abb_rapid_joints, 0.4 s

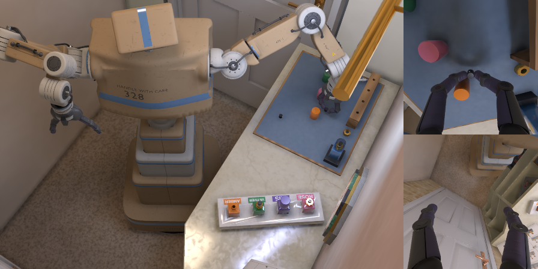R joints 158 28 -112 111 -84 59 74, 281 -225 1210, 0 0 -100, 0 100 0, 126, tips 0 -74 146, 0 74 147. L joints 46 127 -99 98 -40 19 -68, -1 672 890, 0 0 -100, 73 69 0, 11, tips 0 14 146, 0 -14 147. Torso joints 506. Base. Camera 1024 224 2571, -47 -3 -88, -2 100 -2
T_ROB_R: MoveAbsJ [158.3,27.6,-111.6,110.9,-84.1,58.7,74.5], vmax, fine, tool0;
T_ROB_R: g_MoveTo 126.1;
T_ROB_R: Set_thumb [0.0,-74.4,146.1];
T_ROB_R: Set_index [0.0,73.7,146.7];
T_ROB_L: MoveAbsJ [46.1,126.5,-98.6,98.1,-40.3,18.7,-68.5], vmax, fine, tool0;
T_ROB_L: g_MoveTo 11.3;
T_ROB_L: Set_thumb [0.0,14.0,146.2];
T_ROB_L: Set_index [0.0,-13.9,147.2];
Set_torso [506.4];
Set_base [0.0,0.0,0.0];

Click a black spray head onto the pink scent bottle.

T_ROB_R: MoveAbsJ [158.4,27.5,-111.7,110.8,-84.1,58.7,74.4], vmax, fine, tool0;
T_ROB_R: Set_index [0.0,73.6,146.8];
T_ROB_L: MoveAbsJ [38.3,131.9,-75.4,104.0,-53.8,24.7,-57.2], vmax, fine, tool0;
T_ROB_L: g_MoveTo 0.0;
T_ROB_L: Set_thumb [0.0,5.8,142.2];
T_ROB_L: Set_index [0.0,-0.7,141.1];
